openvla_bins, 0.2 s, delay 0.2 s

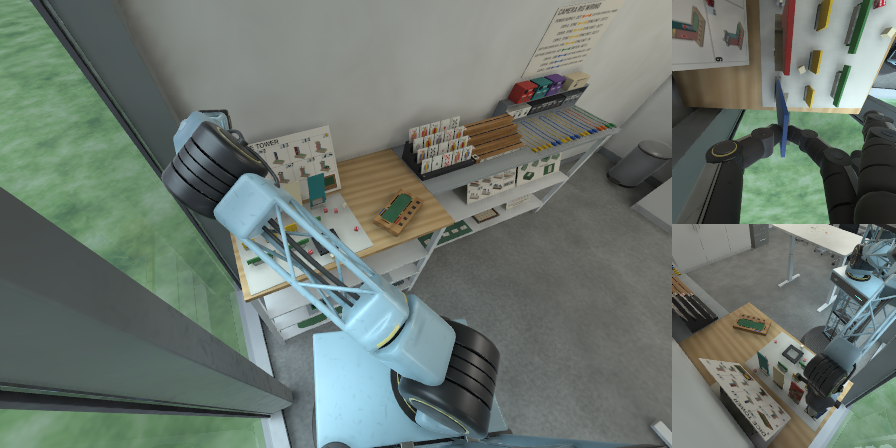R -381 -99 965, -9 71 69, 43 66 -62, 0, tips 0 -13 175, 30 108 170, 0 9 177, -30 108 170. Camera 928, 0 -60 -80

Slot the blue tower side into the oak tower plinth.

129 127 127 128 128 128 0 128 128 128 128 125 130 128 128 128 128 125 130
